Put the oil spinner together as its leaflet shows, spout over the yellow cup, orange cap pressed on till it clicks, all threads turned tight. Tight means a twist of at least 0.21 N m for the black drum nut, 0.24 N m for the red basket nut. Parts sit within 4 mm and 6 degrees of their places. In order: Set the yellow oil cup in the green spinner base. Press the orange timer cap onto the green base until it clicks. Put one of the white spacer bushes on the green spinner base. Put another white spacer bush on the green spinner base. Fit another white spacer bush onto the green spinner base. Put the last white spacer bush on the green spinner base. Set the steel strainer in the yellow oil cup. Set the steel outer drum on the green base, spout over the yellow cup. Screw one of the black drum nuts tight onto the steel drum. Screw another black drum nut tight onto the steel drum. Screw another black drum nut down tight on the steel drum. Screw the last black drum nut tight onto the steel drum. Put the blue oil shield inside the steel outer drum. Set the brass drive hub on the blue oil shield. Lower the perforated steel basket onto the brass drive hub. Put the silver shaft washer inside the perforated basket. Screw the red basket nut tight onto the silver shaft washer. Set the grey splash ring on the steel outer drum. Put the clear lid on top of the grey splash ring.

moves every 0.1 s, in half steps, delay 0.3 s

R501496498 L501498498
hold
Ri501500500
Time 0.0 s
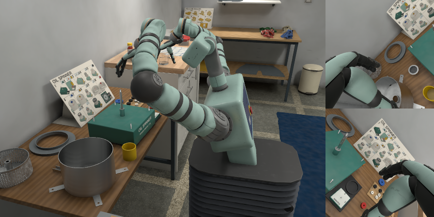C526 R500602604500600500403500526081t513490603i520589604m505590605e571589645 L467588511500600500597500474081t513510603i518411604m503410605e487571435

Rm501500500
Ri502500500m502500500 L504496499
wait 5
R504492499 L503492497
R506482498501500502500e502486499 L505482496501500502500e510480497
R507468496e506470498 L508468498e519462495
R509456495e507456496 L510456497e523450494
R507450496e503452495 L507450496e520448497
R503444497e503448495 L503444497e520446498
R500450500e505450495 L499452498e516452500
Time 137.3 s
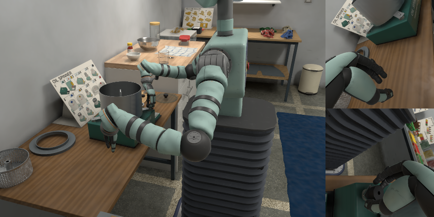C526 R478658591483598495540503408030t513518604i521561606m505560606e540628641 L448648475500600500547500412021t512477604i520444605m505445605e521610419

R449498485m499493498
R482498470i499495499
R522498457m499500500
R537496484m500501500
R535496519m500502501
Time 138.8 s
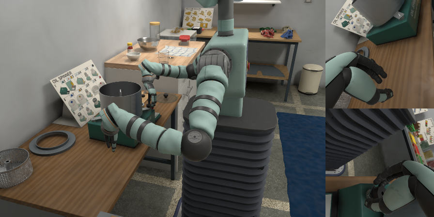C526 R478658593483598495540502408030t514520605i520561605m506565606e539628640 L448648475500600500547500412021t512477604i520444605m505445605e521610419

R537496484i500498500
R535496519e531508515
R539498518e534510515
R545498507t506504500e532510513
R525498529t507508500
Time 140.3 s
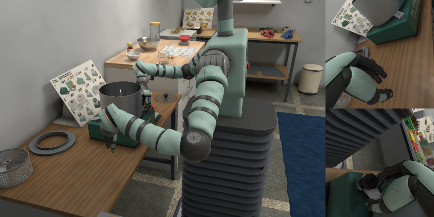C526 R472658588484599495540502408029t513519604i520562606m505560605e534627637 L447648475500600500547500412021t512477604i520444605m505445605e520610419

R544498508t506503500
R526496527t507507500
R498496549t505509499
R475498526t501503500
R462500489t499500500e465498475
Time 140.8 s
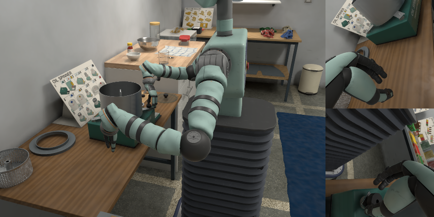C526 R482658589482598495540503408036t510512605i520560605m505560605e542630640 L448648475500600500547500412021t512477604i520444605m505445605e521610419

R451500481m500497500e457498467
R452498485m499494499e458492471
R485498470i499495500e482502478
R522496457i498493499m500499500e506514486
R536496485i499498500
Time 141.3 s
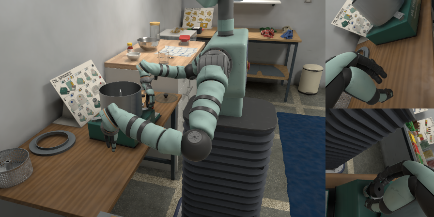C526 R477658592483598495540502408032t514519604i521562605m506565606e537628639 L448648475500600500547500412021t512477604i520444605m505445605e521610419

R535496519
R539498518
R544498508t506504500
R526498527t506508500
R498498549t504509499
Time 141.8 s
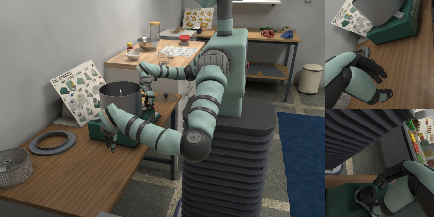C526 R477658587483598496540503408031t508516604i520560605m505560605e538629638 L448648475500600500547500412021t512477604i520444605m505445605e521610419

R474498525t500503500
R461498488t499499500e464498477
R451498481e455498468
R452498485m499494499
R485498473
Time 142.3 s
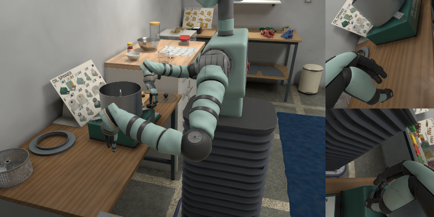C526 R481658594483598495540502408028t514520604i520560605m506561606e541628642 L448648475500600500547500412021t512477604i520444605m505445605e521610419

R523496458i500494499m500499500
R537496484i500498500m500501500
R531496520
R519498523i500501500
Rt505503500
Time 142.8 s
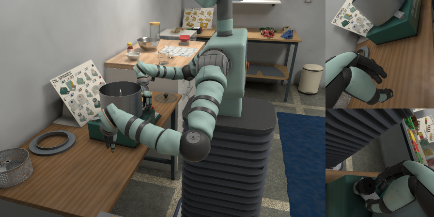C526 R474659586483598495540503408029t513518605i520560605m505559605e535629636 L447648475500600500547500412021t512477604i520444605m505445605e521610419

Rt505504500
Rt505505500
Rt505505499
R513496499t505506499
R531496495
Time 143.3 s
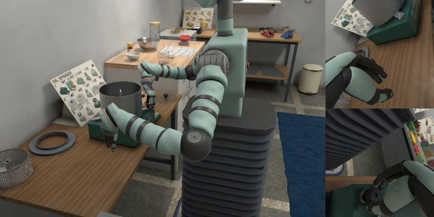C526 R478659589483598495540503408032t510516605i520560605m506560605e539629639 L448648475500600500547500412021t512477604i520444605m505445605e521610419

R534498506t504507499
R512498538t502509499e517498514
R486498544t499503500
R470500509t497498500
R458498482
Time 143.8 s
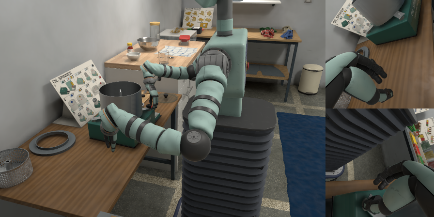C526 R482658589483598496540503408032t515516605i520560605m506560605e542630641 L448648475500600500547500412021t512477604i520444605m505445605e521610419

R448498483m499496499
R462498481m499494499
R501498463i499493499
R530496465m500499500
R537496501i500499500m500501500
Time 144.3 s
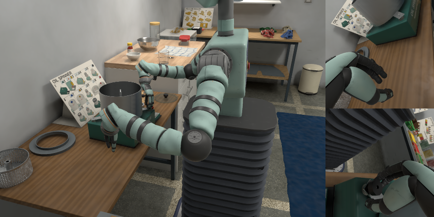C526 R474659591483598495540502408032t513519604i521566606m506562606e536627639 L448648475500600500547500412021t512477604i520444605m505445605e520610419

R536496521e531508515
R544496511
R537498512t506505500
R513498540t506509500
R488498545t502506500
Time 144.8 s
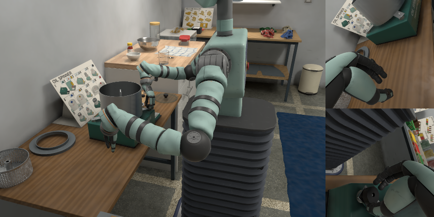C526 R478659588482598495540503408033t508514604i520560605m505560605e539629639 L448648475500600500547500412021t512477604i520444605m505445605e521610419

R470498509t500501500
R458498482t499499500
R447498485m499495499
R462498481t499499500m499494499
R501500460i498493499e493514476
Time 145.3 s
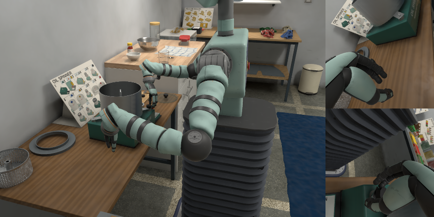C526 R480658594483598495540502408030t514520604i520560605m506564606e541628642 L448648475500600500547500412021t512477604i520444605m505445605e521610419

R530498465i499495499m500500501e514520486
R535496502i500499500m500501500
R535496522
R544496511t504502500
R537496512t505505500
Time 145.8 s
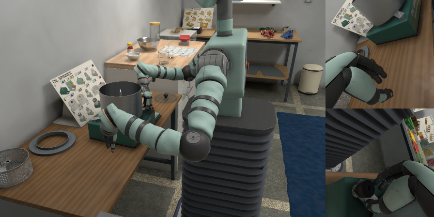C526 R475659586483598495540503408029t513518604i520560605m505560605e536629636 L447648475500600500547500412021t512477604i520444605m505445605e521610419

R513498540t505508499
R488498545
R470498509t500501500
R458498482
R448498483m499495499e454496467
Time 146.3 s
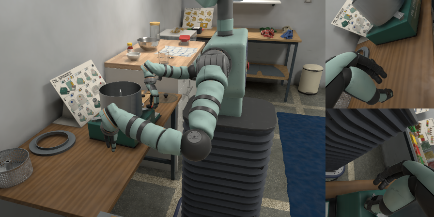C526 R483659591482598495540503408031t513517605i520560605m505560605e543629642 L448648475500600500547500412021t512477604i520444605m505445605e521610419

R462498481m499493499
R498498460i497492499
R528498465t499500500m500499500
R537496501i500499500m500501500
R538496522
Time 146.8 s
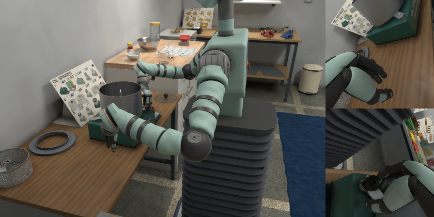C526 R473659590483598495540502408030t513519604i521564606m505560605e534627637 L448648475500600500547500412021t512477604i520444605m505445605e520610419

R544498511t504501500
R538498514t510503500
R517498544t515509500
R491496545t509509499e500492511
R470498506t501502500
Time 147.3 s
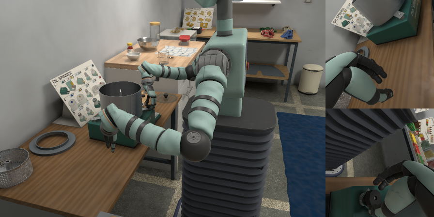C526 R480659588482598495540503408036t502511604i520560605m505560605e540630640 L447648475500600500547500412021t512477604i520444605m505445605e521610419

R457498481t498500500
R447498485t497499501m499496500
R461498482m499494500
R499498462t499499500m500497500
R530498465i498494499m500499500
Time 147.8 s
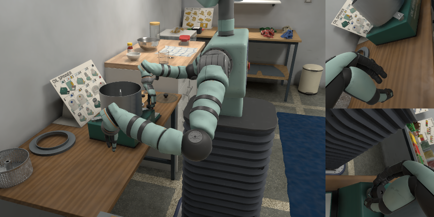C526 R477659592483598495540502408031t515520604i521561606m506565606e538628640 L448648475500600500547500412021t512477604i520444605m505445605e521610419

R537496501i499499500m500501500
R535496522
R542498509t503503500e534510512
R537498512t506505500e529510511
R513496540t504509500e517496520
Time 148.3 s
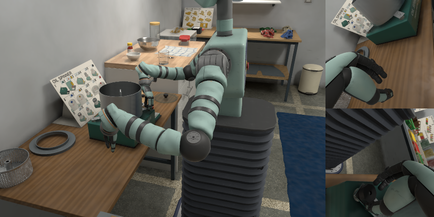C526 R477659587483598496540503408031t510516604i519559605m505560606e537629638 L448648475500600500547500412021t512477604i520444605m505445605e521610419

R488498545t502505500e497488514
R469498511t500501500
R458498482t499499500
R448498483m499495499
R459500481i500499500m499493498
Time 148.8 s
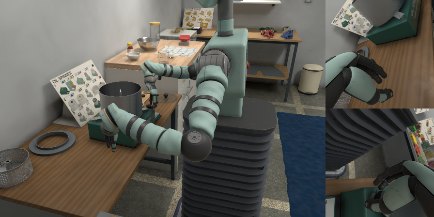C526 R482659594482598495540503408028t513519605i519560605m505560606e543629642 L448648475500600500547500412021t512477604i520444605m505445605e521610419

R497498462i498492499
R529498464m500499500
R537496501i500499500
R528496523m500501501
R514496517t503502500m500501500
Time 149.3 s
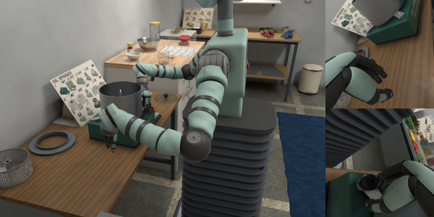C526 R473659588484599495540502408029t513519605i520561606m505559605e534628637 L447648475500600500547500412021t512477604i520444605m505445605e520610419

R506498506t504503500
Rt504504500
Rt503504499
R511496497t503505499
R531496495t502505499e520512500
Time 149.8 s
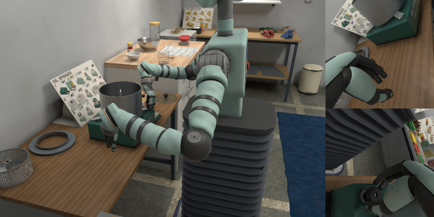C526 R478659589483598495540503408031t512516605i520560606m505560605e539629639 L448648475500600500547500412021t512477604i520444605m505445605e521610419

R534498506
R515498538t502509499
R488498545t499503500
R467498509t498499500
R458498482t498497501
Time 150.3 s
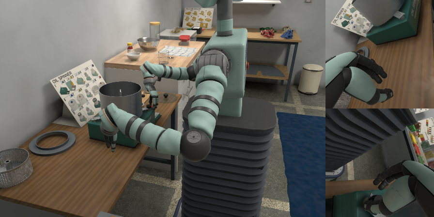C526 R482659589483598495540503408029t514518604i520560606m505560605e542630640 L448648475500600500547500412021t512477604i520444605m505445605e521610419

R448498483m499495499
R462498481m499493499
R499498462i498492499
R528498465i499494499m500499500
R535496502i500499499m500501500e525512506
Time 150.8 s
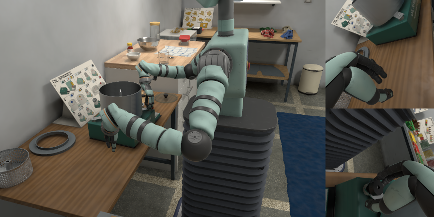C526 R474659592483598495540502408033t513519605i522567606m506563605e536627639 L448648475500600500547500412021t512477604i520444605m505445605e520610419

R538496522i500501500
R542496509t503502499
R530498502t506502499i500503500m500502500
R493498510t505505499i500502500m500502500
R471498514499496501500t503505499
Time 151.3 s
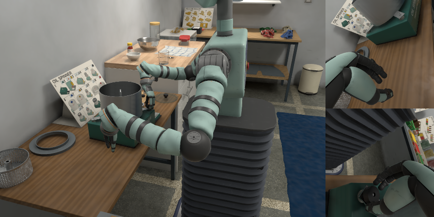C526 R478659588482598495540503408032t508515605i520559605m505560605e539629639 L448648475500600500547500412021t512477604i520444605m505445605e521610419

R480498508498490504500t500503499
R496496504498484507500t499500500
R503496503497484508500
R506496503497488506500t499499501
hold
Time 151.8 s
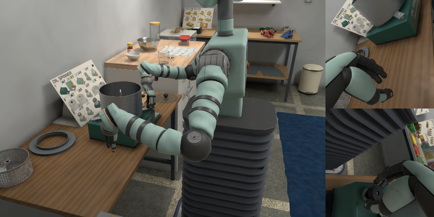C526 R478659590481598494543503410031t515518604i520562605m505562605e539629640 L448648475500600500547500412021t512477604i520444605m505445605e521610419

R501498501t499500500
hold
hold
R503496500t500505500i500496500m500495500
R504494499
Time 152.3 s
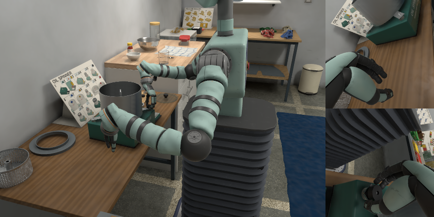C526 R478659590478597491551503414032t513517605i520562605m505562605e538628640 L448648475500600500547500412021t512477604i520444605m505445605e521610419

Ri500495500m500495500
Rt500499500i500495500m500495500
Ri500496500m500495500
Ri500495500m500499500
Rt500506499i499498499m500498499
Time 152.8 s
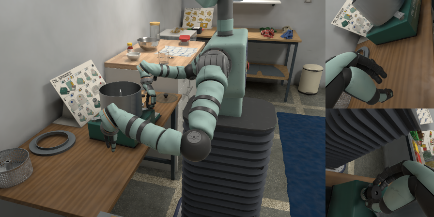C526 R478658590478597491551503414024t513520605i520557605m505557605e538628640 L448648475500600500547500412021t512477604i520444605m505445605e521610419

R501498501t501515496i499495498m500494497
R501498501500508500500t502521494i498492497m500491496
R500496500500518500500t501516496i499493498m500493497e513512493
R501496499500526503500i499492498m499492497
R501496499500532503500t501516496m499491497
R501496499500534500500t502518494i498491497m499490496
R500496500500534500500t504521493i498491497m499489495
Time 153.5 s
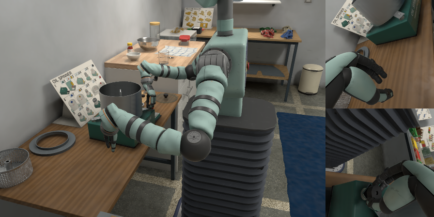C526 R478659590478597492545503411020t513522604i520554605m506555605e540630639 L448648475500600500547500412021t512477604i520444605m505445605e521610419

R499496499500536500500t505522493i498491497m499488495
R499496499499536501500t506522493
R499496499499536501500e523520486
R499496499500536500500
R497496500500536500500
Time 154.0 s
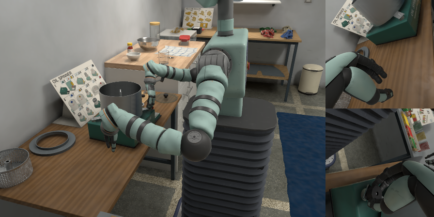C526 R478659590477597500515504401019t510522604i520553605m505555605e546634638 L448648475500600500547500412021t512477604i520444605m505445605e521610419

R497496500501536501500t508522492
R497496500501536501500
R497496500499536501500e519516479
R497496500499536501500
R499496501501536501500t510523492
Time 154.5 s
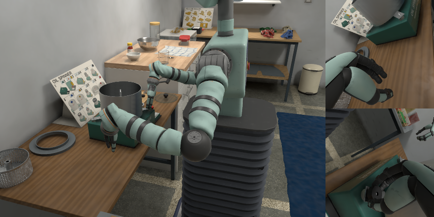C526 R478659590478597508482504402019t509522604i520553604m505555605e552638636 L448648475500600500547500412021t512477604i520444605m505445605e520610419

R497496500501536501500
R497496500500534500500
R499496501500526500500e509512478
R497496503501520501500t512523492i497491497
hold
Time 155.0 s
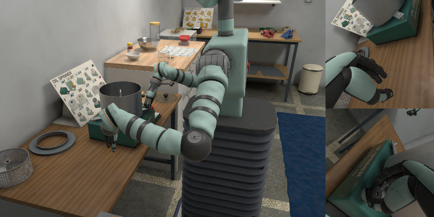C526 R478659590481597514452503412018t509522604i521552604m505555605e557641631 L448648475500600500547500412021t512477604i520444605m505445605e520610419

Rm500491497
R504496499499502501500
hold
R503496500500502500500
hold
